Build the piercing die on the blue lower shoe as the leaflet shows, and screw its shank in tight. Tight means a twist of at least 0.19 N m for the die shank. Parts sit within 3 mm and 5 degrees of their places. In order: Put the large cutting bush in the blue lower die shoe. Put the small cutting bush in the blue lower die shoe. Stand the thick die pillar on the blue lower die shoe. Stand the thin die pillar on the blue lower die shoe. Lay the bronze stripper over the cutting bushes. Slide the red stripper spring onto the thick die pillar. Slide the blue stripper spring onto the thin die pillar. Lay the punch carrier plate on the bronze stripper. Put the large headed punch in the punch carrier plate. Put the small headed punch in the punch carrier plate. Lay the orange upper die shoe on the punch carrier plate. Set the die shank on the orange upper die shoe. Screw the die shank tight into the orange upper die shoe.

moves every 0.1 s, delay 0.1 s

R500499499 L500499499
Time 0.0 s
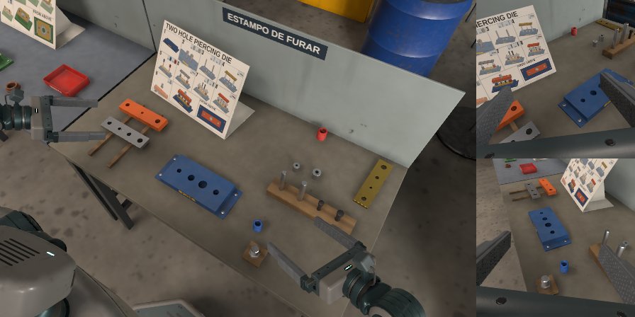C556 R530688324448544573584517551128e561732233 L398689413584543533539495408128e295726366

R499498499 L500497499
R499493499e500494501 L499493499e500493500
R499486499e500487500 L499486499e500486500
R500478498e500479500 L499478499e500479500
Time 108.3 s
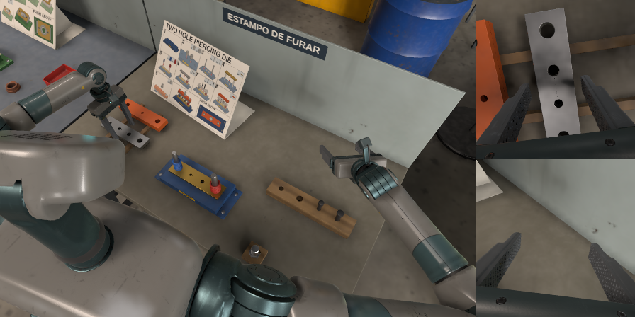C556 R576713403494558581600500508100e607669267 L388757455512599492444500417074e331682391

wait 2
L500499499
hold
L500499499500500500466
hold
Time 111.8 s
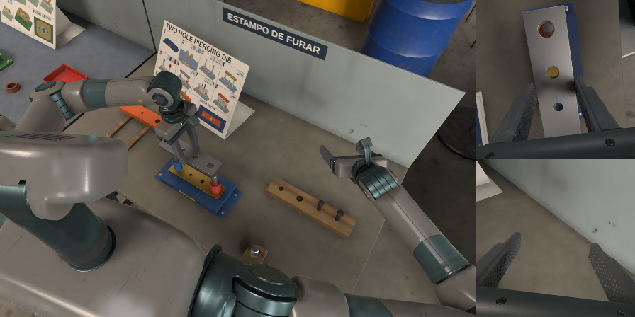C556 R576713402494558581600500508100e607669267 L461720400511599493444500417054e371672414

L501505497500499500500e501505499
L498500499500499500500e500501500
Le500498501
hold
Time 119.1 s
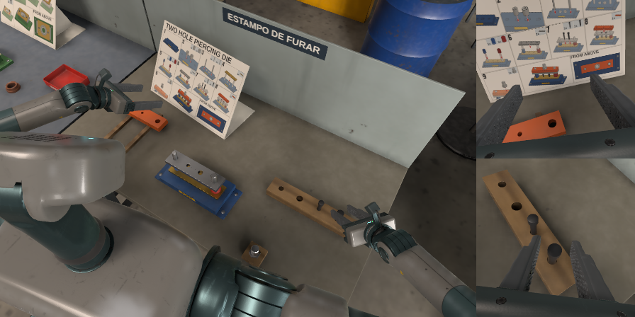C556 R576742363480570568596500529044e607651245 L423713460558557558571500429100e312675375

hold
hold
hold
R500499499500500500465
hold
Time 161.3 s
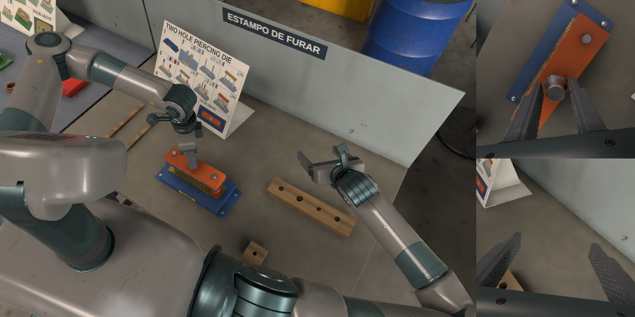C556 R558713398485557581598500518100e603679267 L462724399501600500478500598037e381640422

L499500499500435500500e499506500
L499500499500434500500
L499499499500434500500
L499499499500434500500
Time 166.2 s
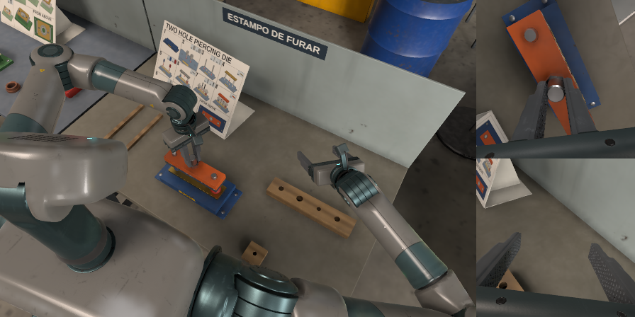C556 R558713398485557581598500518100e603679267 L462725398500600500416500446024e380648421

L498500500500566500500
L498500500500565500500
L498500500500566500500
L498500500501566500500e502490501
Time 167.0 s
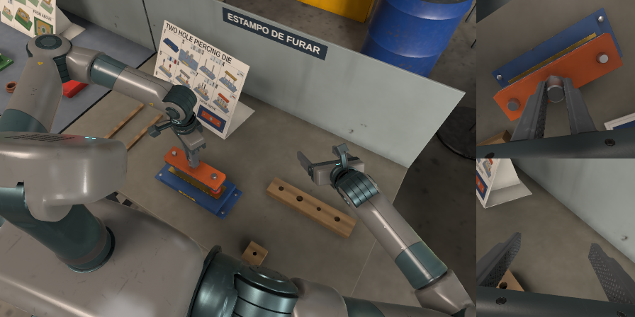C556 R558713398485557581598500518100e603679267 L462725398500600500450500587024e381641421

L498500500500530500500
hold
hold
hold
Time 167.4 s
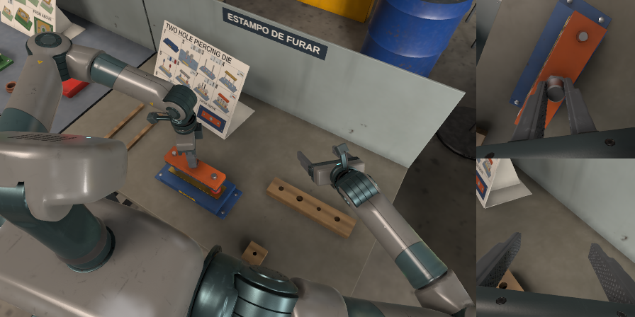C556 R558713398485557581598500518100e603679267 L462725399500600500494500600024e382640422

L498500499501500500513
hold
hold
L499499500
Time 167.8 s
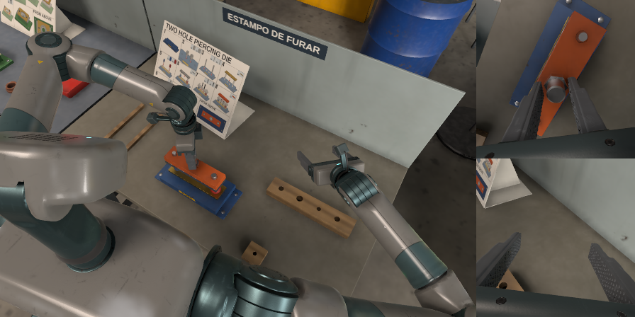C556 R558713398485557581598500518100e603679267 L462725398500600500495500600037e382640422

hold
L500499500500486500500
L499499499500464499500e499502500
L499499499500445499500
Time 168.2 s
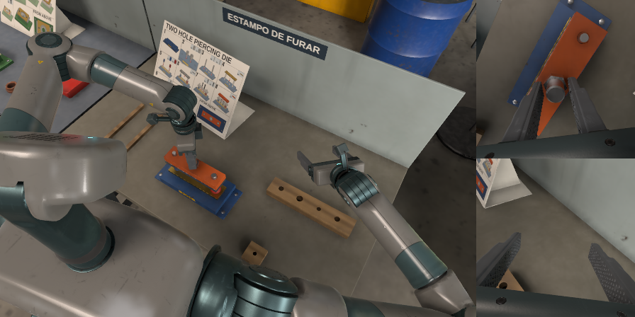C556 R558713398485557581598500518100e603679267 L462725399500600501486499599037e382640422

L498499499500436499500
L499499499499434500500
L499499499499434499500
L499499499500434500500e498507500
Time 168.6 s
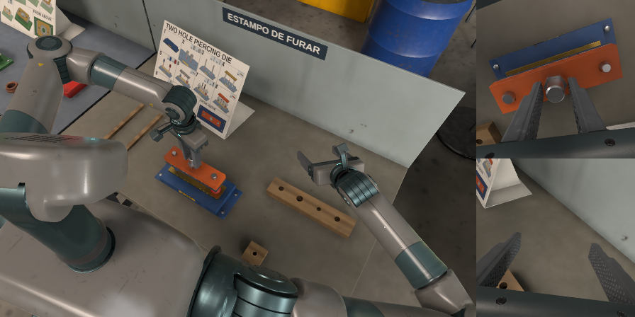C556 R558713398485557581598500518100e603679267 L462725398500600500421500561037e381642421

L499499500500435500500
L499499499500435500500
L499500499500434499500
L499499499500434499500e498508499
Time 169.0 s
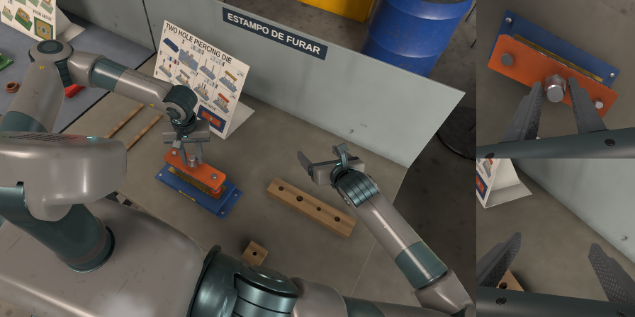C556 R558713398485557581598500518100e603679267 L462725399500600500401500486037e381645421

L499499499500434499500
L498499500500434500500
L498499500500434500500
L499500499500434499500
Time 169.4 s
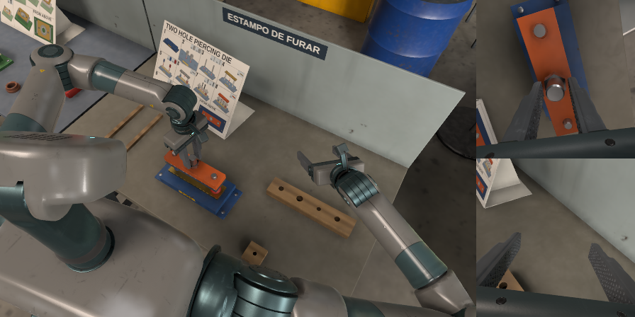C556 R558713398485557581598500518100e603679267 L462725399500600500442500418037e380648421

L499500499500434499500e498508499
L499499499500434500500
L498499499500434500500
L499499499500434500500
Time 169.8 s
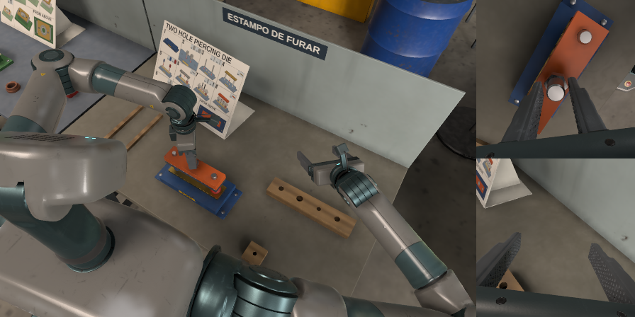C556 R558713398485557581598500518100e603679267 L462725399500600500520500402037e380652420

L499499499500434499500
L499499500500435499500
L498500499500435500500e500510498
L498500500500434500500
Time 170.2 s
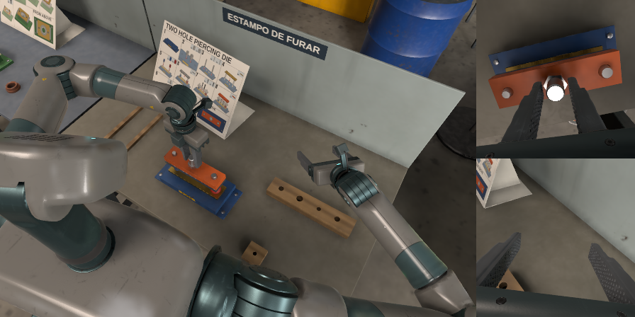C556 R558713398485557581598500518100e603679267 L462725398501600500584499446037e379656420

L499499499500434500500
L499499499500434500500
L499499499500434500500
L499500499500448500500e501508498
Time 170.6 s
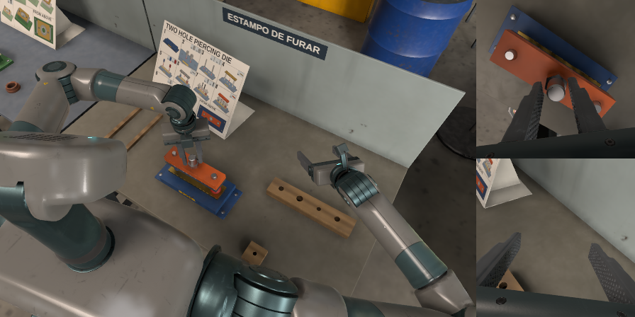C556 R558713398485557581598500518100e603679267 L462725399501600500597499524037e379660419

L499499500500470500500
hold
L499500499500498500474
hold
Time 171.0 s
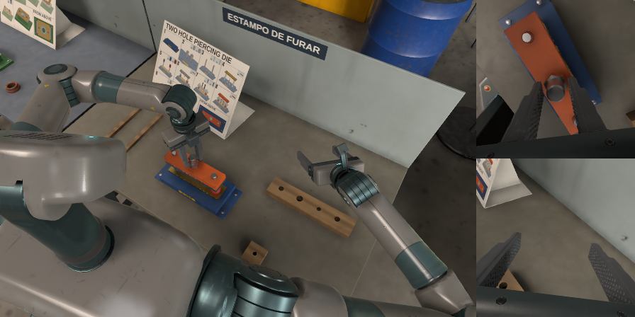C556 R558713398485557581598500518100e603679267 L462725399500600500582500558037e379662418

hold
hold
hold
L498499499500514500500
L498499499500536500500
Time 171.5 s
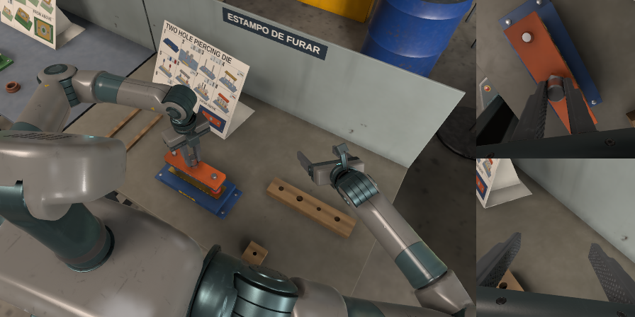C556 R558713398485557581598500518100e603679267 L462725399500600500582500557024e379662418

L498499499500555500500
L498499499500563500500
L498499499500565500500e501487503
L498499499501566500500
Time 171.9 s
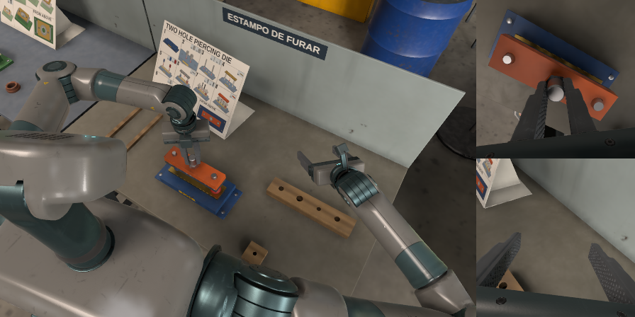C556 R558713398485557581598500518100e603679267 L462725399500600500600500496024e379660419

L498499499501566500500
L498499499500566500500
L498500500500566500500
L498500500500566500500e501487502
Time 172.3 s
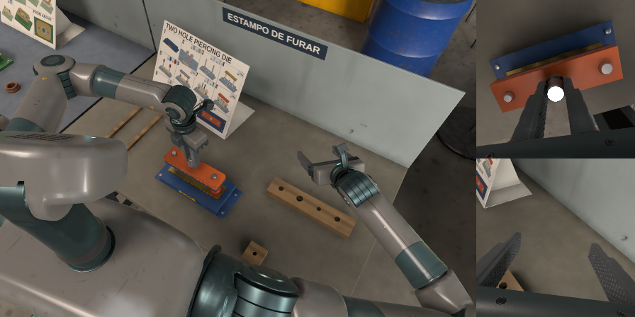C556 R558713398485557581598500518100e603679267 L462725398501600500566500425024e379655420

L498499500501566500500
L498500500501566500500
L498500500501566500500
L499500500501566500500
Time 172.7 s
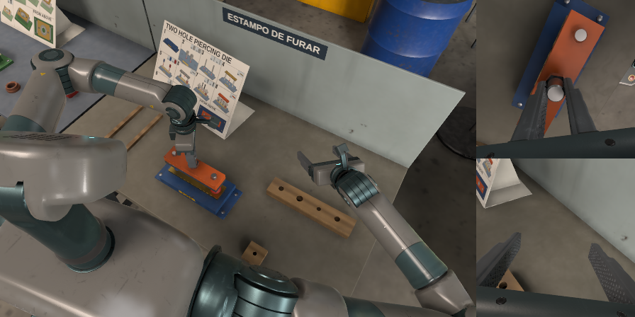C556 R558713398485557581598500518100e603679267 L462725398500600500491500400024e380651420

L498500500501566500500
L498500500501566500500
L498500500501566500500e503490501
L498500500500566500500
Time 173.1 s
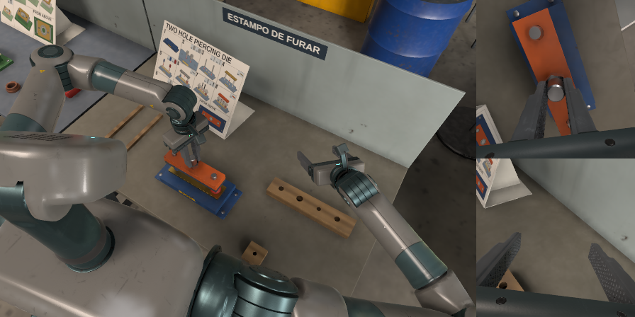C556 R558713398485557581598500518100e603679267 L462725398500600500422500438024e380649421

L499500500500566500500
L499500500501566500500
L499500500501566500500e503491501
L499500500501566500500
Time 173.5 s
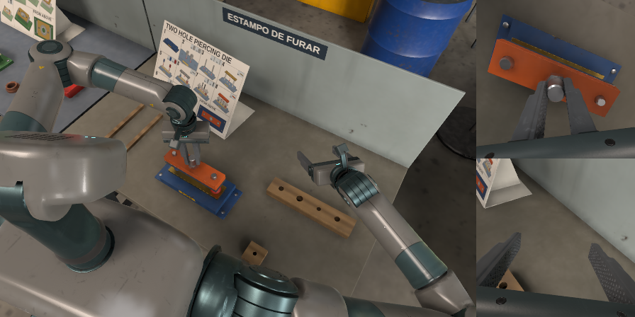C556 R558713398485557581598500518100e603679267 L462725398500600500401500514024e381645421

L499500500500565500500
L499500500500565500500
L498500500501566500500e501490501
L498500500501566500500
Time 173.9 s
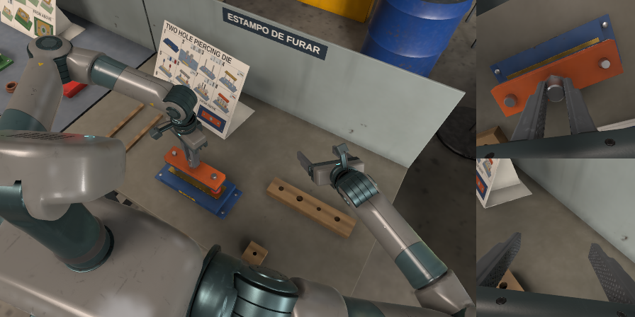C556 R558713398485557581598500518100e603678267 L462725398500600500441500581024e381642421

L499499500501552500500
L499499500500530500500
hold
hold
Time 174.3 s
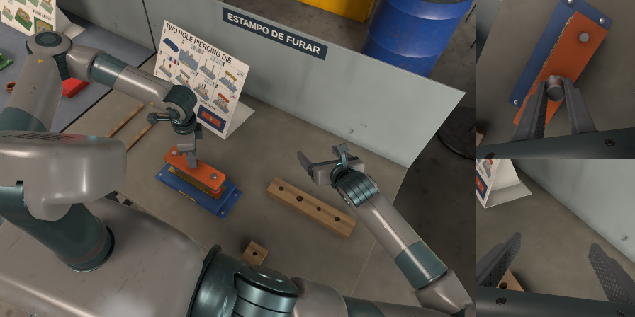C556 R558713398485557581598500518100e603679267 L462725399500600500493500600024e382640422

hold
L499499500501500500513
hold
hold
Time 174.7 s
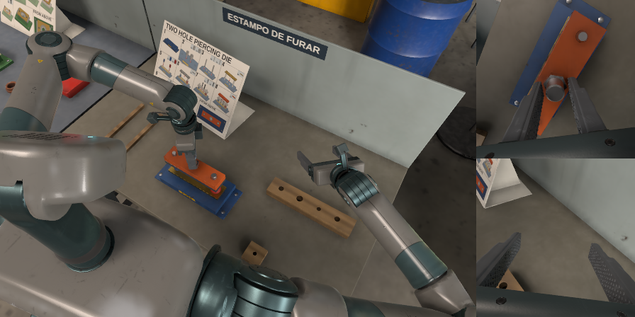C556 R558713398485557581598500518100e603679267 L462725399500600500494500600037e382639422

L498500499500486499500
L498500499500464499500
L498500499500446499500
L498499499499437500500e501507499
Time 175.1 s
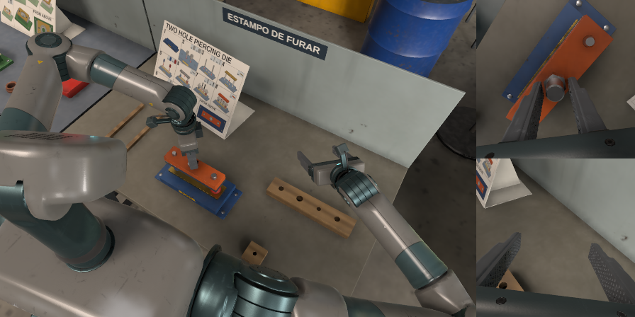C556 R558713398485557581598500518100e603679267 L462725399501600501469499595037e382640422

L499499499499435500500
L499499499500434500500
L499500498500434500500
L499499499500434499500e497507500
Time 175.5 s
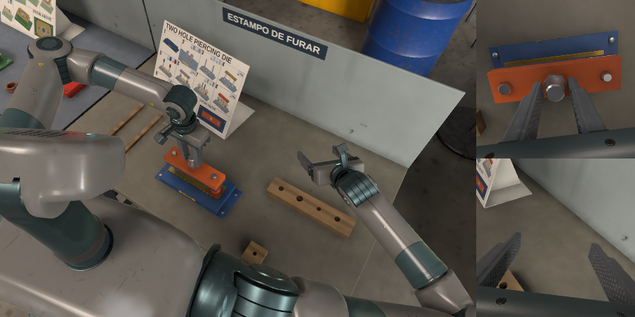C556 R558713398485557581598500518100e603678267 L462725399500600500411500545037e381643421

L499499500500434499500
L498499500500434499500
L499499499500434500500
L499499499500434500500
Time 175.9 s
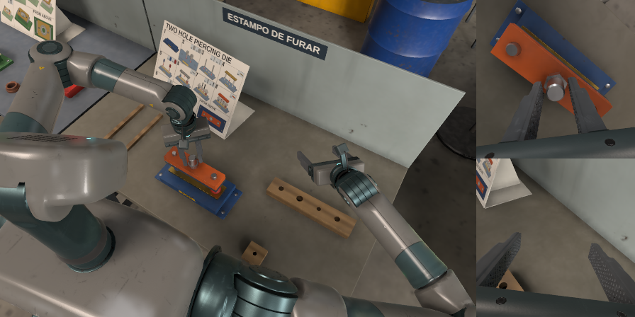C556 R558713399485557581598500518100e603679267 L462725399500600500406501466037e381646421

L499500499500434500500
L499499499500434499500e497508499
L499500499500434499500
L498500499500435499500
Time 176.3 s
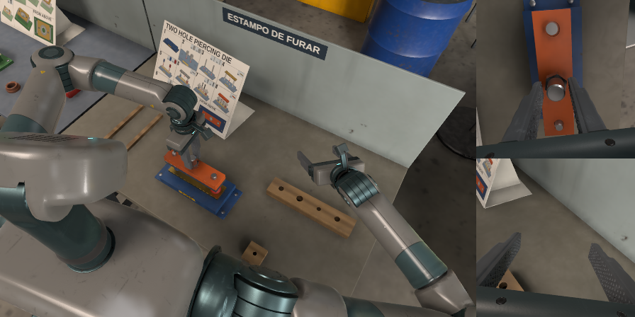C556 R558713398485557581598500518100e603679267 L462725399500600500460500408037e380649421

L498499499500434500500
L498499500500434500500
L499499499500434500500e501510498
L499499499500434500500
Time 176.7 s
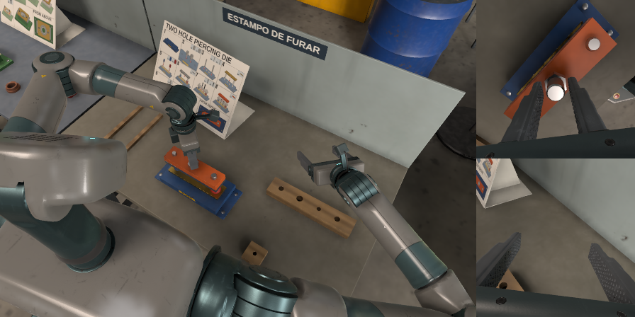C556 R558713398485557581598500518100e603679267 L462725399500600500539500408037e380653420

L499499499500434499500
L499500499500434499500e500510498
L499500500500435500500
L499499500500435500500
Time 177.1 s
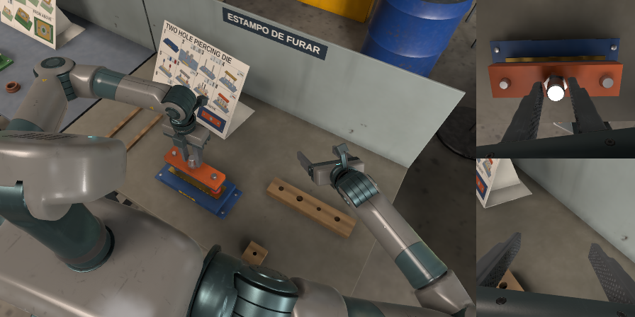C556 R558713398485557581598500518100e603679267 L462725399501600500594499465037e379657419

L499499499500434500500
L498499499500434500500
L498500499500448500500
L499499500500470500500
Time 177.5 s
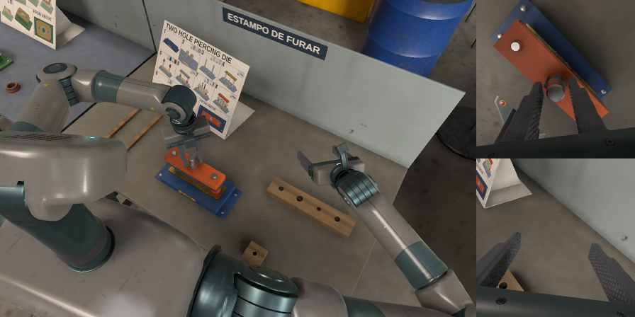C556 R558713398485557581598500518100e603679267 L462725398501600500590500543037e379661419

hold
L499499499500498500474
hold
hold
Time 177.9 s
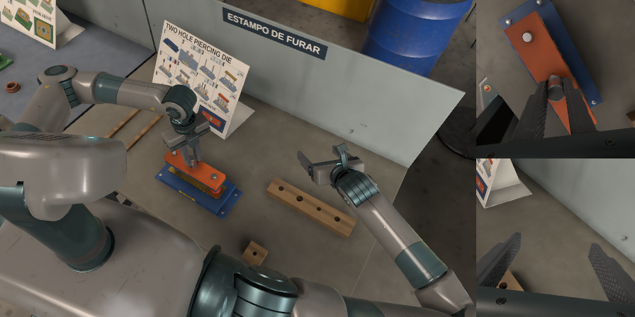C556 R558713398485557581598500518100e603679267 L462725399500600500582500558024e379663418

hold
hold
L499500499500514500500e502495501
L499500499500536500500
L499500499500554500500
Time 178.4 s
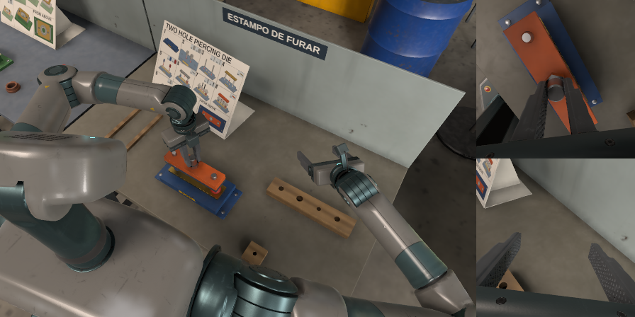C556 R558713398485557581598500518100e603679267 L462725399500600500584500554024e379662418

L499500499500563500500
L499500499500565500500e501487503
L498500499501566500500
L498500499501566500500
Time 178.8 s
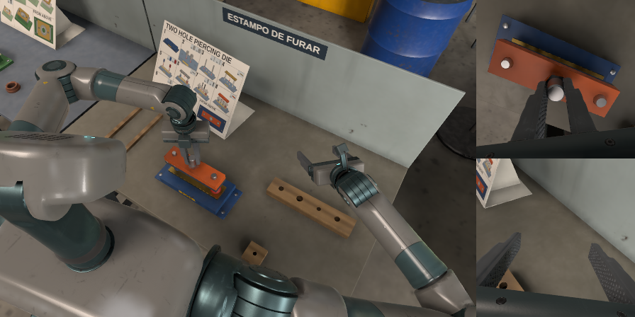C556 R558713398485557581598500518100e603679267 L462725399501600500599499487024e379658419

L498500499501566500500
L499500500501566500500
L499500500501566500500e502488502
L499500500501566500500
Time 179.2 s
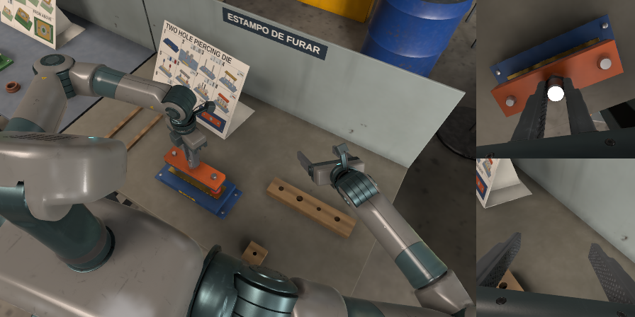C556 R558713398485557581598500518100e603679267 L462725398501600500558500419024e379655420

L498500500501566500500
L498500500501566500500
L498500500501566500500
L498500500501566500500
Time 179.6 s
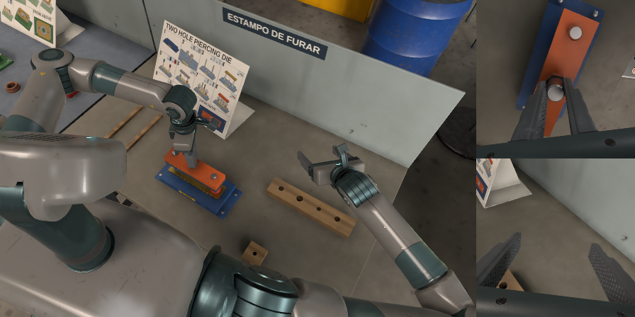C556 R558713398485557581598500518100e603679267 L462725398500600500481500402024e380651421

L498500500501566500500e504489501
L499500500501566500500
L499500500501566500500
L499500500501566500500
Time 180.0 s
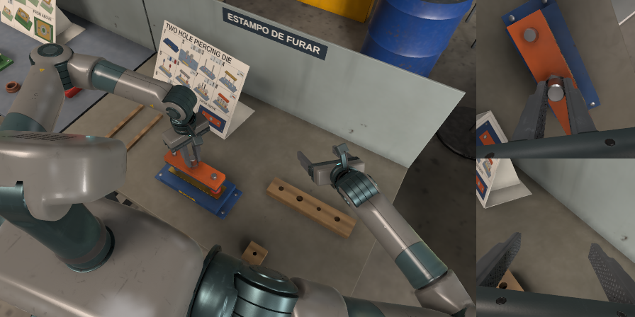C556 R558713398485557581598500518100e603678267 L462725398500600500416500446024e380647421

L498500500501566500500
L498500500501566500500
L498500500501566500500e502490501
L499500500501566500500
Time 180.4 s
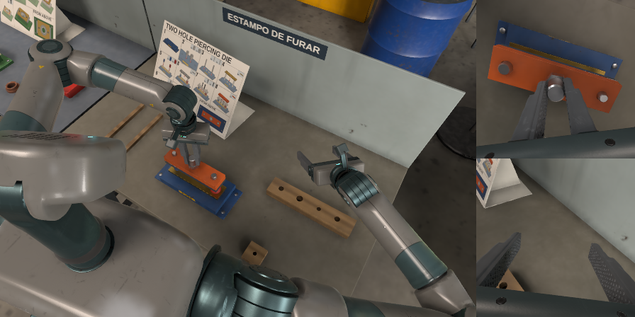C556 R558713398485557581598500518100e603679267 L462725398500600500403500524024e381645421

L499500500501566500500
L499500500500566500500
L499500500500566500500
L499500500500552500500
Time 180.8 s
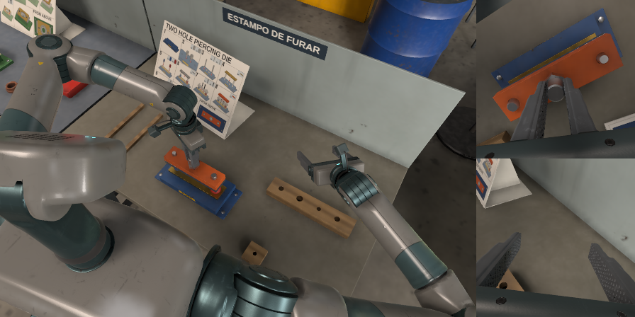C556 R558713398485557581598500518100e603679267 L462725398500600500450500587024e382641422

L499500500501530499500e501496500
hold
hold
hold
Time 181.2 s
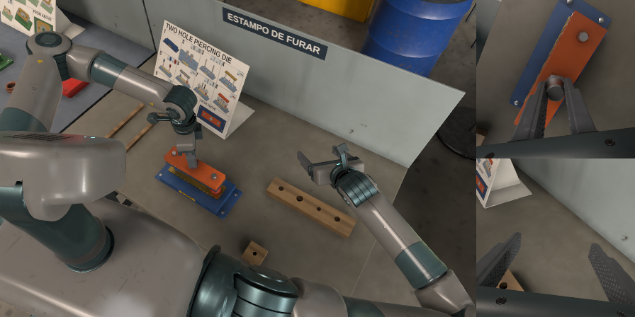C556 R558713398485557581598500518100e603679267 L462725398500600500494500600024e382640422

L499500500500500500513
hold
hold
hold
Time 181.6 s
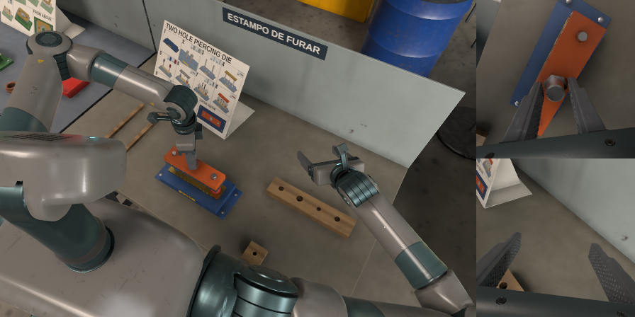C556 R558713398485557581598500518100e603679267 L462725399500600500495500600037e382639422

L498498499501494499500
L498498499501475499500
L498499499500454499500
L499500499500440500500e500507500
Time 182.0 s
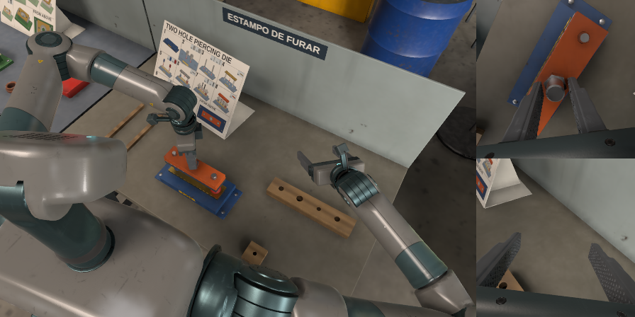C556 R558713398485557581598500518100e603679267 L462725399500600501485499599037e382640422

L499500499499435500500
L500499499500434500500
L499499499500434499500
L498500499500434499500e498508499
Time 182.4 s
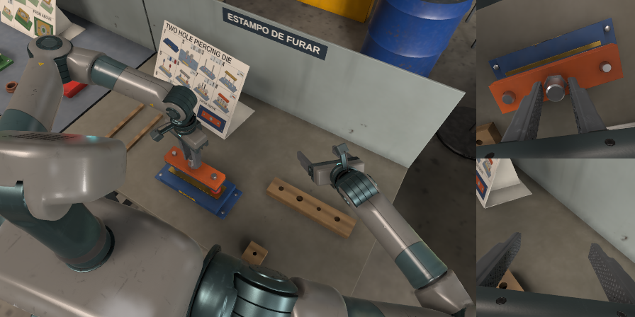C556 R558713398485557581598500518100e603679267 L462725399500600500421500562037e381643421

L498500499500434499500
L499499500500434500500
L499499500500434500500
L499499499500434499500
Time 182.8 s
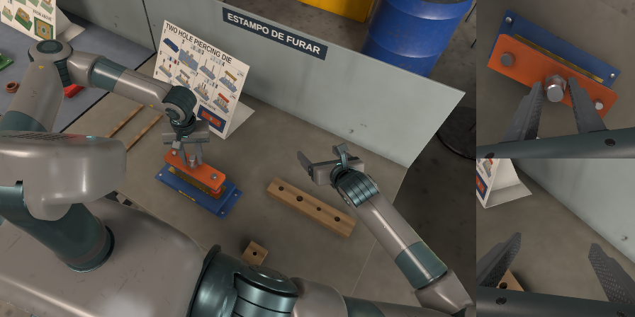C556 R558713398485557581598500518100e603679267 L462725399500600500401500485037e381646421

L499500499500435499500e498509499
L498500499500435499500
L499499499500434500500
L499499499500434500500
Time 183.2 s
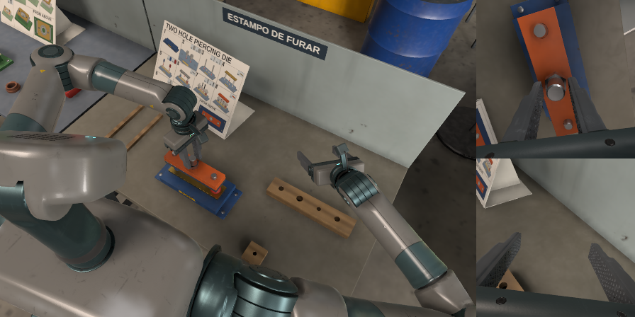C556 R558713398485557581598500518100e603679267 L462725399500600500442501418037e380649421

L499499499500434499500e498508499
L499500500500434499500
L498500499500434499500
L499499499500434500500
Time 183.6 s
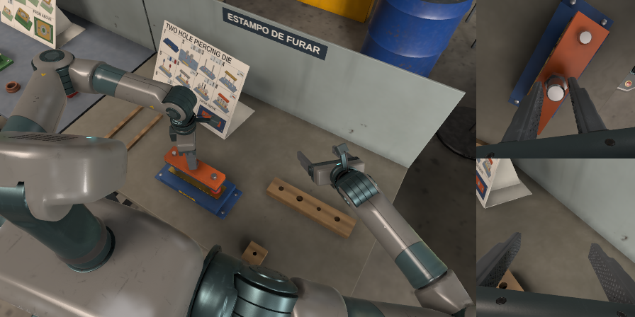C556 R558713398485557581598500518100e603679267 L462725399500600500520500402037e380652420

L498499499500434500500
L499499500500434500500e500510498
L499500500500434500500
L499499500500434500500
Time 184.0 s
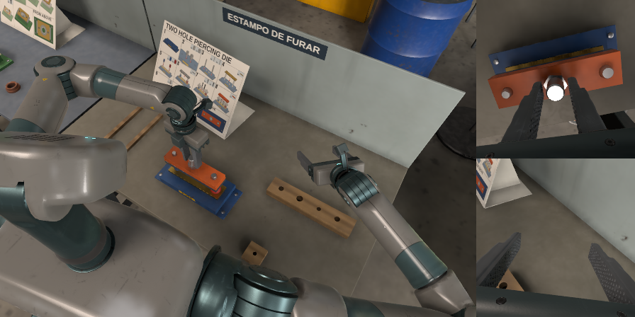C556 R558713398485557581598500518100e603679267 L462725398500600500585500447037e379657420

L499500498500435499500
L498499499500435500500e499510498
L498500499500439500500
L499499500500458500500
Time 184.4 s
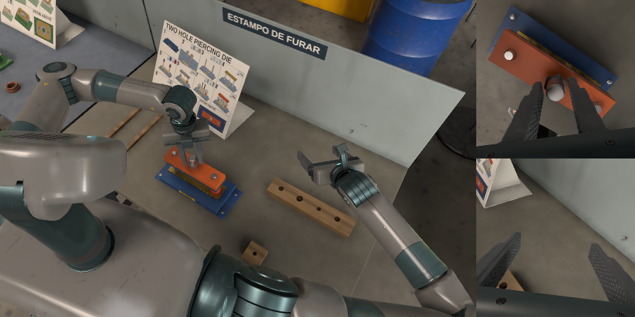C556 R558713398485557581598500518100e603679267 L462725398501600500597499524037e379661419

hold
hold
L499500499500500500474
hold
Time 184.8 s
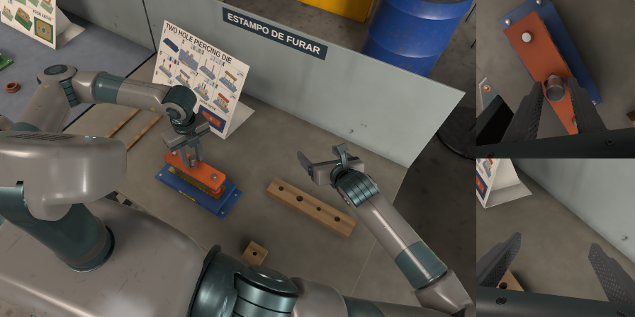C556 R558713398485557581598500518100e603679267 L462725399501600500582500558037e379662418

hold
hold
L499500499500504500500
L499500499500522500500
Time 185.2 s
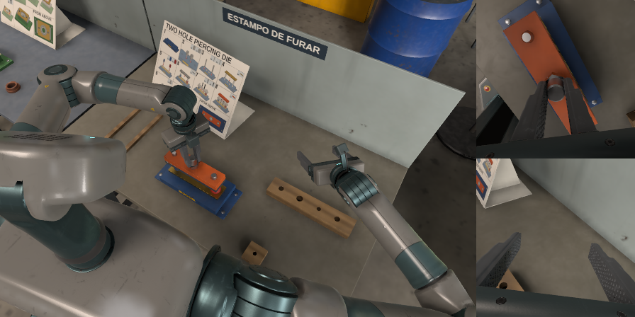C556 R558713398485557581598500518100e603679267 L462725399501600500582500557024e379662418

L499500499500542500500
L499500499500555500500
L498500499500559500500e500487503
L498500499501560500500
